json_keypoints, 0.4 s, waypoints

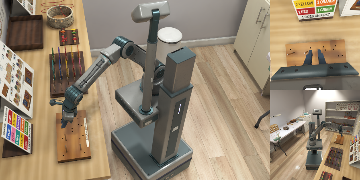R -13 648 115, 14 31 -94, 92 -39 0, 18. Base. Camera -1066 977 1458, 56 -42 -71, -56 -82 4
{"arm": {"points": [-29.8, 611.0, 228.2, -31.2, 655.7, 115.2, 4.2, 640.5, 115.4]}, "base": [0.0, 0.0, 0.000]}

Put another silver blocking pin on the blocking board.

{"arm": {"points": [102.6, 555.9, 229.1, 101.4, 600.3, 115.9, 136.7, 585.1, 116.1]}, "base": [0.1, 0.0, 0.000]}
